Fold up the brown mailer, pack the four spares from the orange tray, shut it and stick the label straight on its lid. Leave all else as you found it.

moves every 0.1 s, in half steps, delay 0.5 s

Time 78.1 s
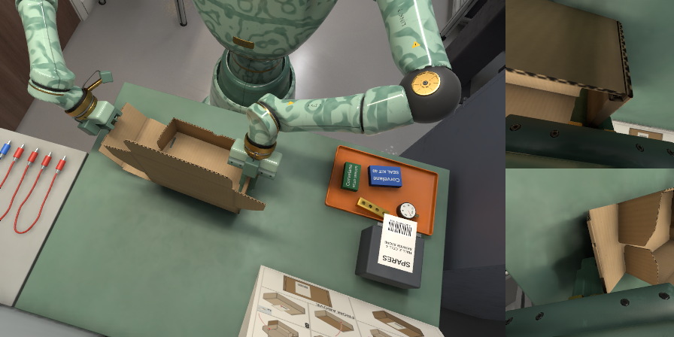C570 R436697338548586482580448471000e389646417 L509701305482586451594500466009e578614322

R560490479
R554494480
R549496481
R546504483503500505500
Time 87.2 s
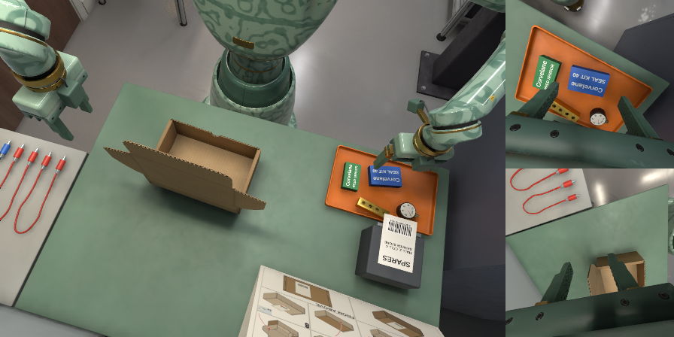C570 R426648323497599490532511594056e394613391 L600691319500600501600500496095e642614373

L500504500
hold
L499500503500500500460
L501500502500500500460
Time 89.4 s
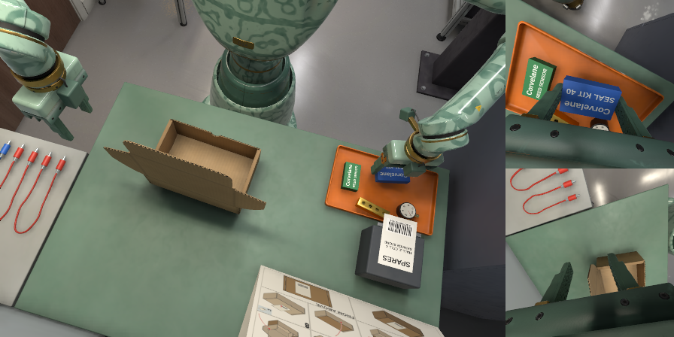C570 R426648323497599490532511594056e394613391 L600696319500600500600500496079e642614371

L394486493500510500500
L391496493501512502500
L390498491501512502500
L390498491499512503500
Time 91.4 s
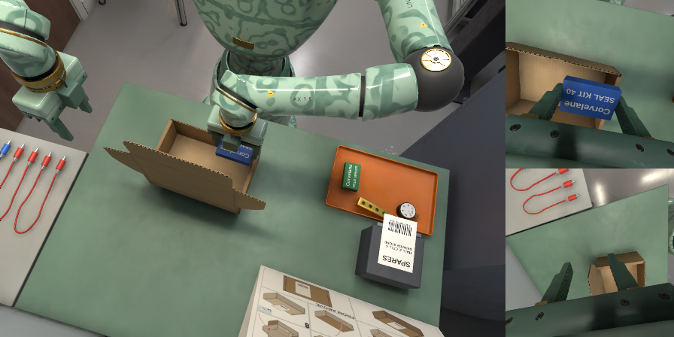C570 R426648323496599490532511594056e394613391 L497679326501600500595499467079e563603322

L494584502499500503500
L502564499
L502546499
L502522499
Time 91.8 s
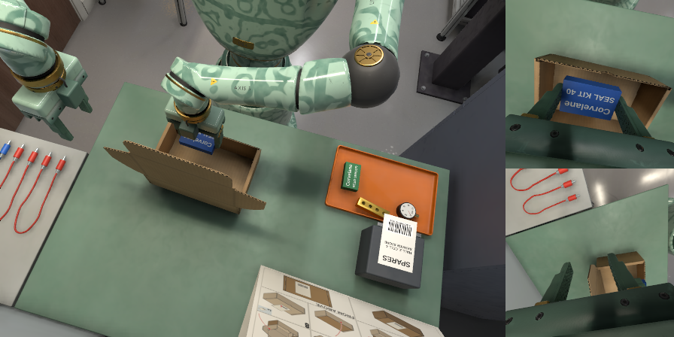C570 R426648324497599490532511594056e394613391 L479686333501600501594499467079e545610325

L502506499
hold
hold
L501500502500500500514
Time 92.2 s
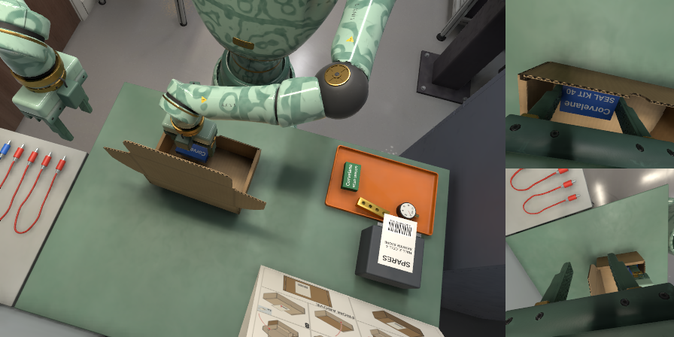C570 R426648323497599490532511594056e394613391 L477702333500600501594500467079e543620326

L501500502500500500509
L500492500
L500456500
L503416501
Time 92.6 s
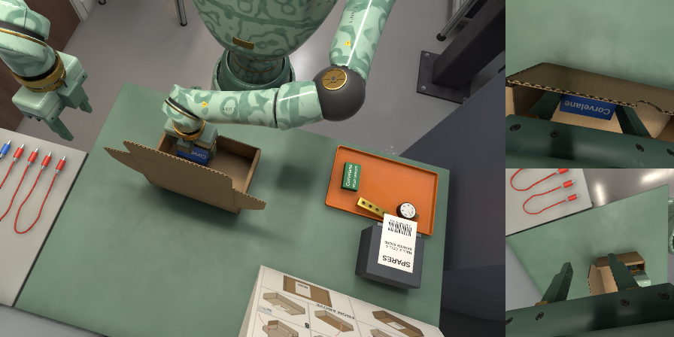C570 R426648323497599490532511594056e394613391 L477704333500600500594500467079e543621326

L517398497
L532406491
L558432480500498500500
L581458470500498500481
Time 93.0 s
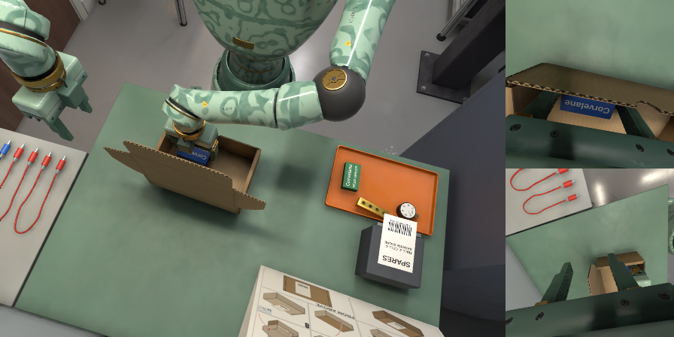C570 R426648323497599490532511594056e394613391 L477703333500600500594500467088e544619326

L596480465502496499500
L601490465
L601496465501498497500
L599498466499498498500
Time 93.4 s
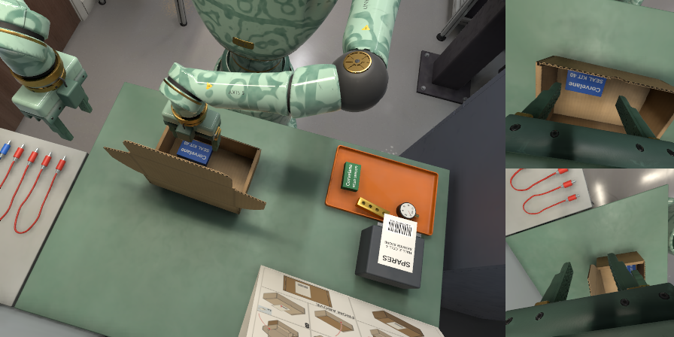C570 R426648324497599490532511594056e394613391 L481683332499600500594501467088e553605323

L602498464499496498500
L602498464
L601498469502496499500
L603500476
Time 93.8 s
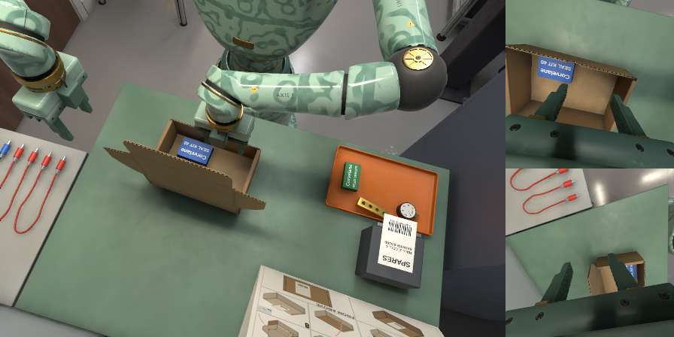C570 R426648323497599490532511594056e394613391 L504679324499600500595501469069e574603322

L605504483499496498500
L604508493
L605510502
L602512509502498499500
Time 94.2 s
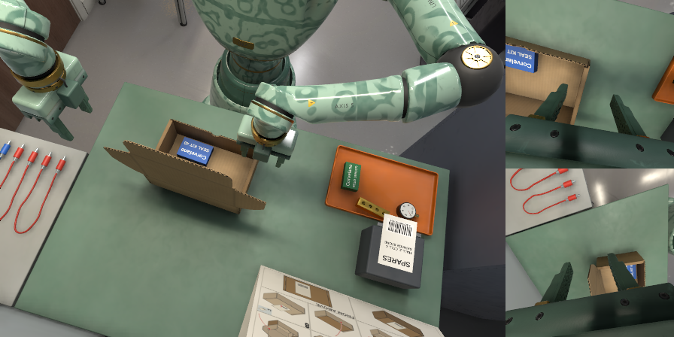C570 R426648323497599490532511594056e394613391 L523679317499600500596501471069e595604326

L602514512502496499500
L603514513499496498500
L603514513
L597512512500498500500
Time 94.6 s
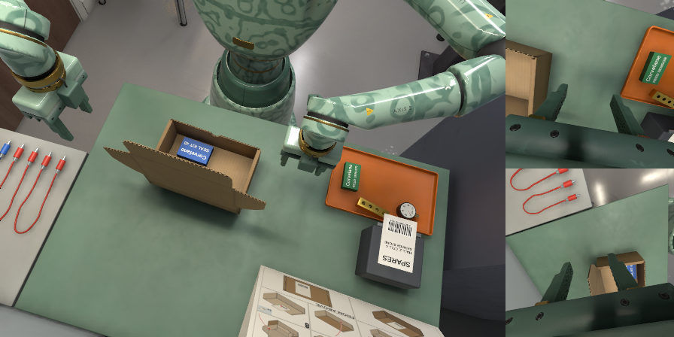C570 R426648323497599490532511594056e394613391 L545680314499600500596501473069e615606336

L561506507
L521502503
hold
hold
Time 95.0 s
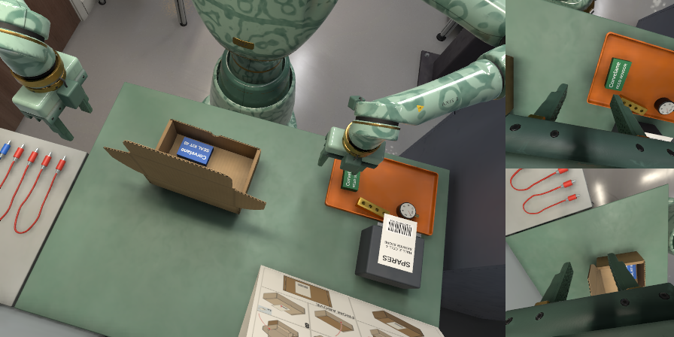C570 R426648323497599490532511594056e394613391 L570683317500600500597500475069e631610352

L499534498499498498486
L500566496
L498578497500498500500
L497574499500498500500
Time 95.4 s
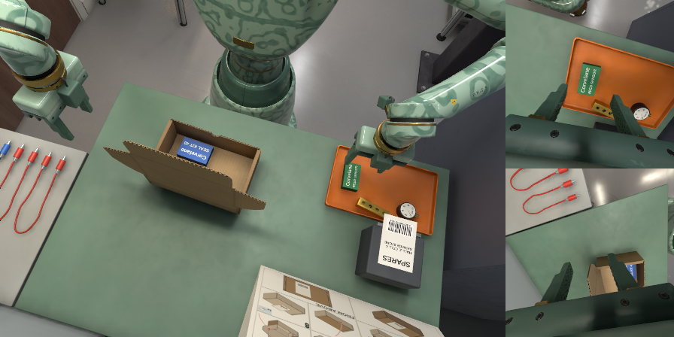C570 R426648323497599490532511594056e394613391 L578684318499600500597501476069e635611358

L498556501
L500534500
L500516500
hold
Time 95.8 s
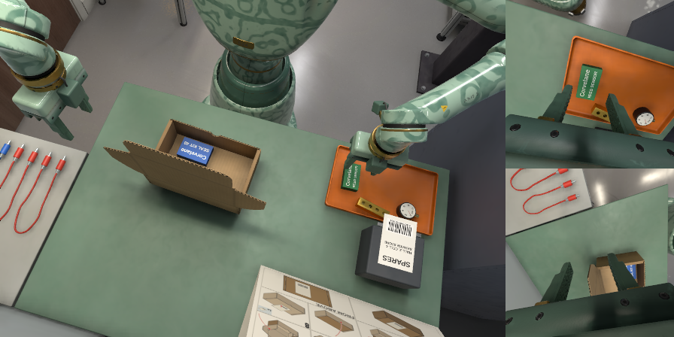C570 R426648323496599490532511594056e394613391 L578695318500600500597500477055e633613355

hold
L501498502500500500460
L500498500500500500460
L500498500500500500460
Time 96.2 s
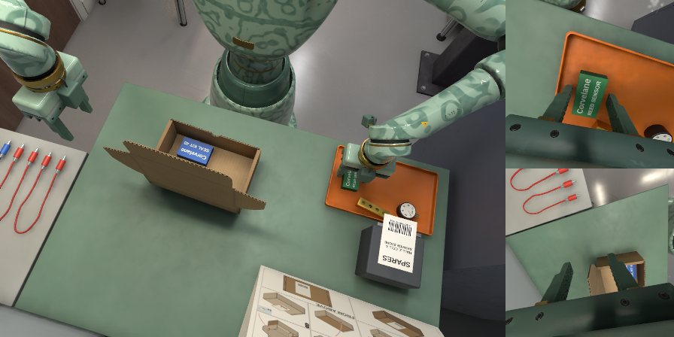C570 R426648323496599490532511594056e394613391 L578704318501600500597499477055e631615352

L498498501500500500490
L499494503500500500490
L501466502500500500490
L501440502
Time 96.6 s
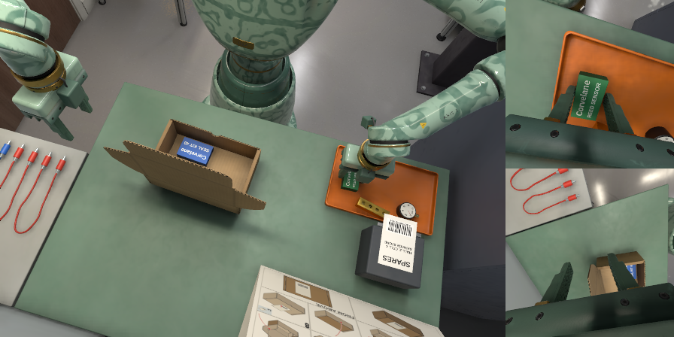C570 R426648323497599490532511594056e394613391 L578704318501600500597499477038e631615352

L501454502
L501482502
hold
hold
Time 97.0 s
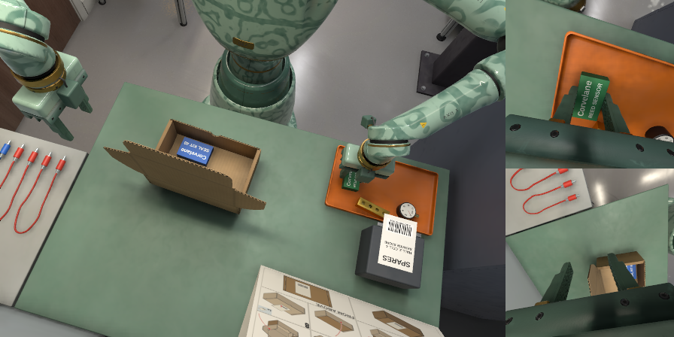C570 R426648323497599490532511594056e394613391 L578699318500600500597500477038e632615353

hold
hold
L477460500e494484490
L452424499
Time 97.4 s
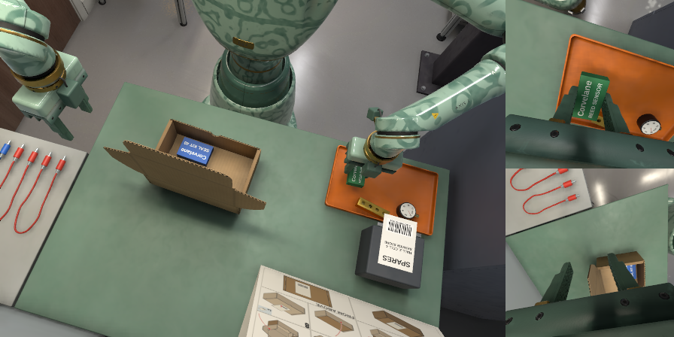C570 R426648323497599490532511594056e394613391 L578695318501600500597500477038e633613355

L429420495499502498500
L412442492
L398468484500504500500
L391488481501506502500
L391496484501506502500
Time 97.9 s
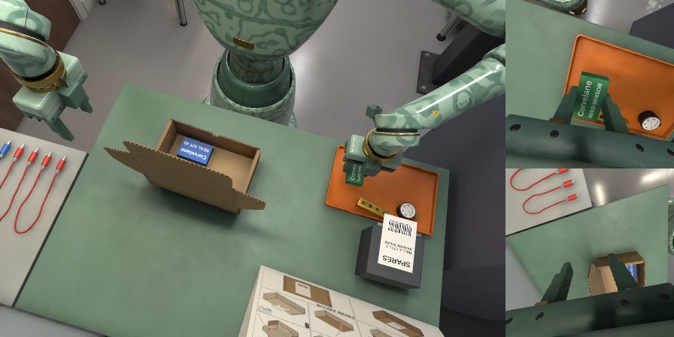C570 R426648323496599490532511594056e394613391 L573688317500600500597500477038e632611353

L391498488498506501500
L390498498498506501500e403490448
L391500512499506503500e402488457
L393500525499506503500e400492466
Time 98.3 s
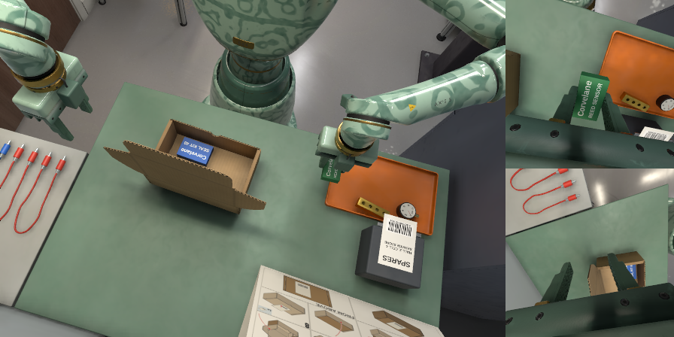C570 R426648323496599490532511594056e394613391 L552680314501600500597499475038e617607338

L394500534498506501500
L396500537500506500500
L400508537
L411534532
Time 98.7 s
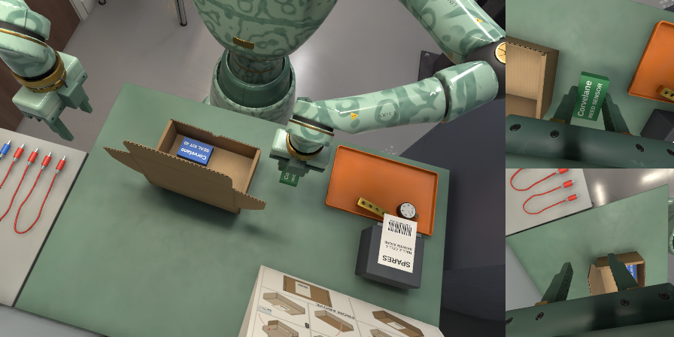C570 R426648323496599490532511594056e394613391 L525680314501600500595499470038e596605326

L429564526
L459588514
L486598504
L500582500
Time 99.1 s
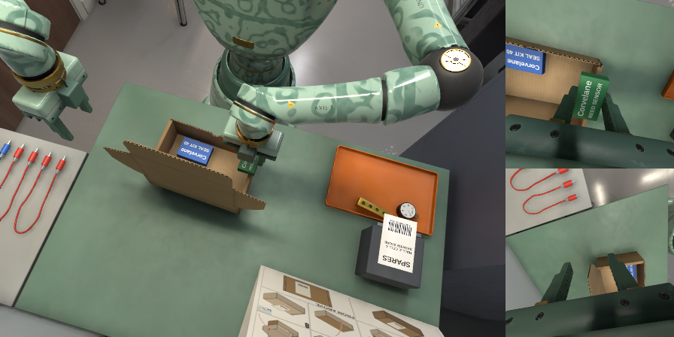C570 R426648323497599490532511594056e394613391 L506681321502600500594498467038e574604322

L503556501
L503526501
L502508499499500503500
hold
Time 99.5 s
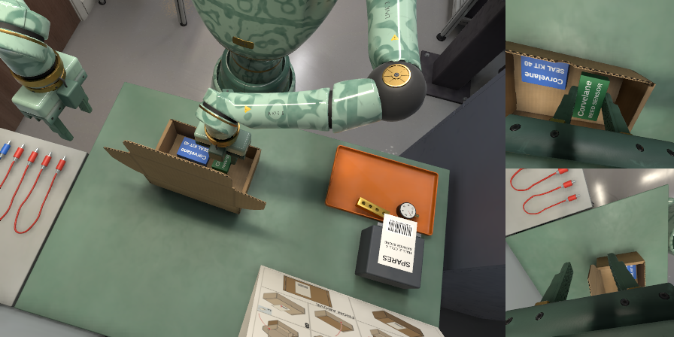C570 R426648323497599490532511594056e394613391 L496697324502600501594498467038e562615322

hold
L503502501500500500514
L503502501500500500509
hold
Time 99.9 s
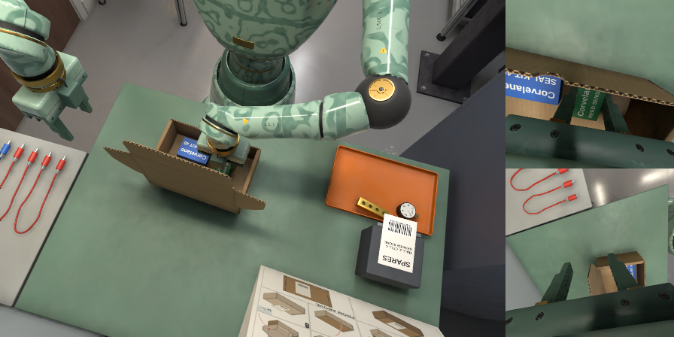C570 R426648324497599490532511594056e394613391 L496705324500600500594500467038e562620322

L500498500
L500490500
L500452500
L503414501
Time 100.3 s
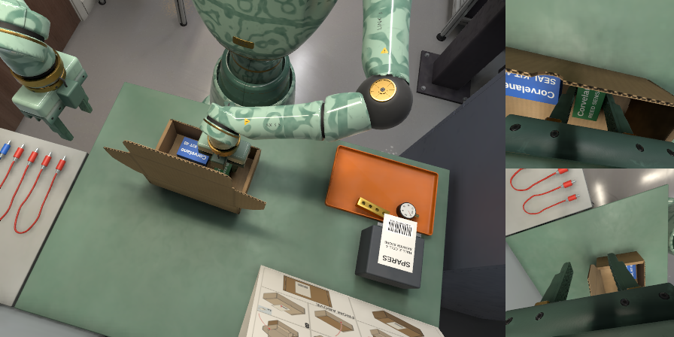C570 R426648323497599490532511594056e394613391 L496705324500600500594500467047e562621322

L515396498499502498500
L535402492499506498500
L561430481498510501500
L585460470497516502500
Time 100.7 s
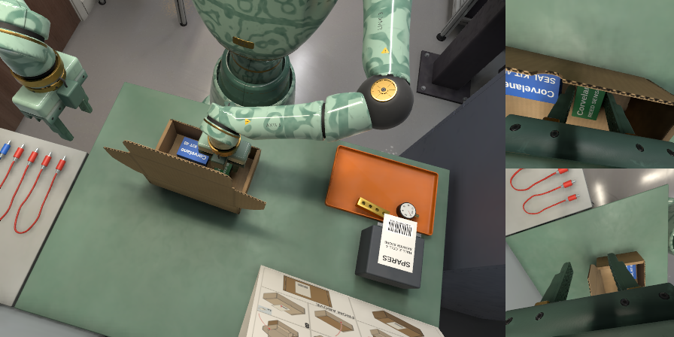C570 R426648323497599490532511594056e394613391 L496701324500600500594500467047e563618322

L601480465497520502500
L604490463497520502527
L605496464497520502500
L603498468497518502500
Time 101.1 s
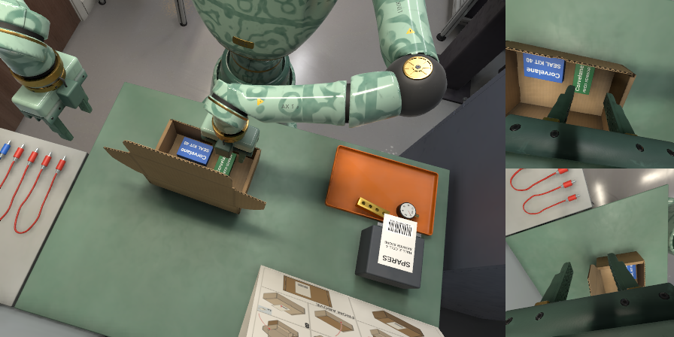C570 R426648324497599490532511594056e394613391 L503682322499600499593500463047e573605322

L607498471497518502500
L607502475495520503500
L608504480495520503500
L606504481496518500500
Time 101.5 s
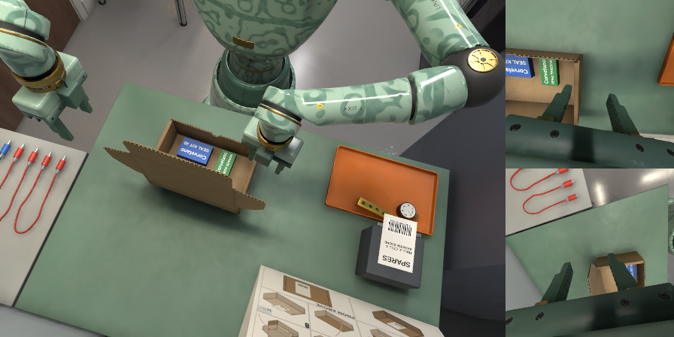C570 R426648323497599490532511594056e394613391 L524679314496600496586501450074e596606326

L607504482496518500500
L607506482495520503500
L606506481495520503500
L607504482496518500500
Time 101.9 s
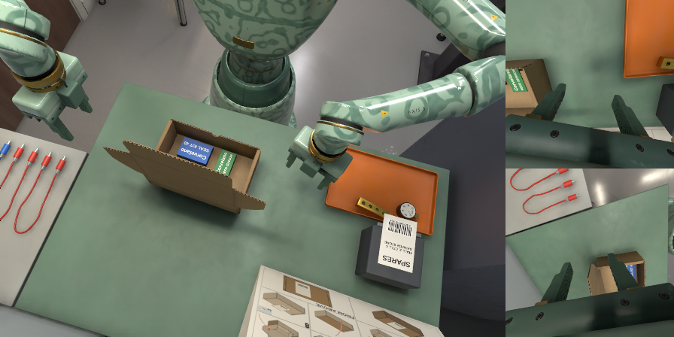C570 R426648323497599490532511594056e394613391 L547680309493600494578502438074e617609338

L607504482496518500500
L606504481495520503500
L607506482495520503500
L607506482495518503500
